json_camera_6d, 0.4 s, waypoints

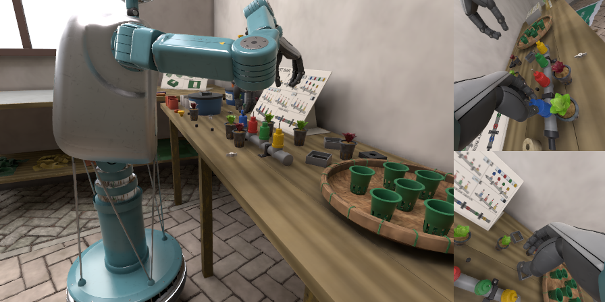R 187 -219 857, -1 94 34, 98 -6 19, 30, tips 15 24 125, 23 69 126, 6 69 125. L 64 -161 1053, -2 94 33, -79 -21 57, 8, tips 15 -36 123, 25 -61 125, 6 -57 124. Base. Camera 1078, 1 -94 -34
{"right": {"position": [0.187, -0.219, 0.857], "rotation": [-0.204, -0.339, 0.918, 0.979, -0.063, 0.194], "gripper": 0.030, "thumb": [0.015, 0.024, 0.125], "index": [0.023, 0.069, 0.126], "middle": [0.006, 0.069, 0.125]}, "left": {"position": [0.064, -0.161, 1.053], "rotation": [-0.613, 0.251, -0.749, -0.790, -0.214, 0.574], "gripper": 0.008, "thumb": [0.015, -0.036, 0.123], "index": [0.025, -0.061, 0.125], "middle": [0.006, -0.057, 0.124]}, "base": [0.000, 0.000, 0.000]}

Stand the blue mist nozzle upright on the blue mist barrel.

{"right": {"position": [0.187, -0.219, 0.857], "rotation": [-0.201, -0.336, 0.920, 0.980, -0.063, 0.191], "gripper": 0.030, "thumb": [0.015, 0.024, 0.125], "index": [0.023, 0.069, 0.126], "middle": [0.006, 0.069, 0.125]}, "left": {"position": [0.064, -0.150, 1.058], "rotation": [-0.798, 0.187, -0.574, -0.603, -0.275, 0.749], "gripper": 0.000, "thumb": [0.018, -0.058, 0.114], "index": [0.021, -0.046, 0.120], "middle": [0.006, -0.048, 0.120]}, "base": [0.000, 0.001, 0.000]}
